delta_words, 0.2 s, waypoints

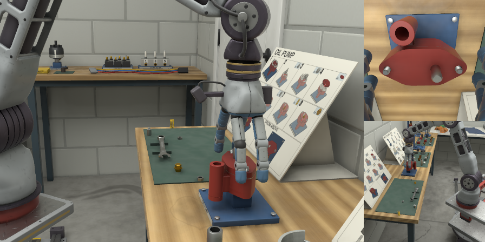R 109 247 648, 1 100 0, -16 0 99, 126, tips 19 -74 147, 18 73 147, -18 73 147, -18 -74 147. Camera 343, 0 26 96, 100 -2 0

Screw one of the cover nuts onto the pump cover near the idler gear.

R up 10 away 1 tipaway 0 close 7t500511500i500494500m500495500r500507500
